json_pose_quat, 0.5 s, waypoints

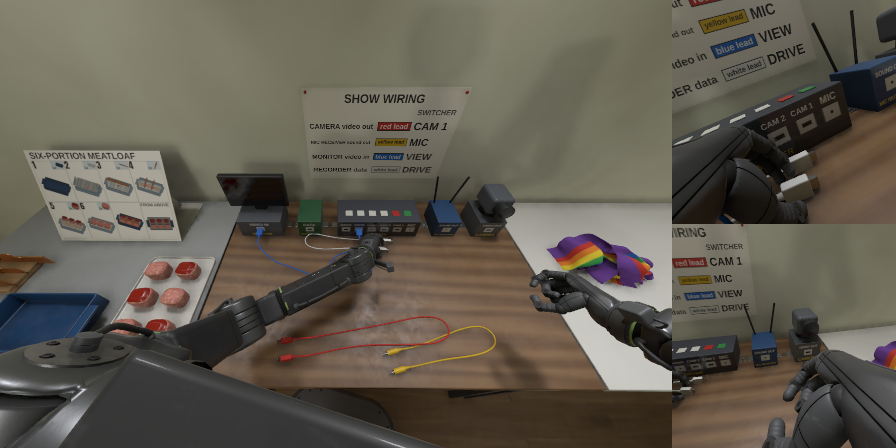R 408 -311 206, 14 64 -76, 97 -25 -4, 10, tips 15 23 91, 15 56 92, 5 36 62, -8 34 55, -18 33 50. L 573 -19 17, 34 -36 -87, -94 -15 -31, 24, tips 14 -21 104, 20 -58 105, 6 -58 105, -8 -34 55, -18 -33 50. Base. Camera 128 18 637, 63 16 -76, 25 -97 0
{"right": {"position": [0.408, -0.311, 0.206], "rotation": [0.227, -0.746, -0.567, -0.265], "gripper": 0.010, "thumb": [0.015, 0.023, 0.091], "index": [0.015, 0.056, 0.092], "middle": [0.005, 0.036, 0.062], "ring": [-0.008, 0.034, 0.055], "little": [-0.018, 0.033, 0.050]}, "left": {"position": [0.573, -0.019, 0.017], "rotation": [0.017, 0.714, -0.651, 0.257], "gripper": 0.024, "thumb": [0.014, -0.021, 0.104], "index": [0.020, -0.058, 0.105], "middle": [0.006, -0.058, 0.105], "ring": [-0.008, -0.034, 0.055], "little": [-0.018, -0.033, 0.050]}, "base": [0.000, 0.000, 0.000]}

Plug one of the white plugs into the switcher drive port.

{"right": {"position": [0.409, -0.311, 0.206], "rotation": [0.227, -0.746, -0.567, -0.264], "middle": [0.005, 0.037, 0.062]}, "left": {"position": [0.574, -0.019, 0.015], "rotation": [0.016, 0.714, -0.651, 0.257], "gripper": 0.008, "thumb": [0.013, -0.029, 0.105], "index": [0.020, -0.050, 0.105], "middle": [0.006, -0.046, 0.106]}}
